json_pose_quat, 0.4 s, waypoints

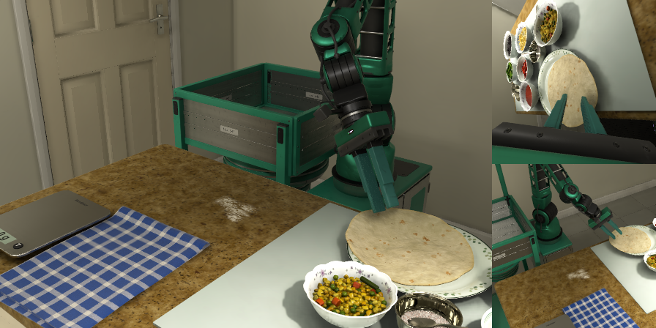R 483 -470 978, 56 -26 -79, -71 33 -62, 34. Camera 880 -1370 1480, -58 71 -41, 77 64 0
{"arm": {"position": [0.483, -0.470, 0.978], "rotation": [0.173, -0.509, 0.797, -0.277], "gripper": 0.034}}

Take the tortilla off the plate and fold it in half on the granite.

{"arm": {"position": [0.436, -0.448, 0.962], "rotation": [0.173, -0.509, 0.797, -0.275]}}
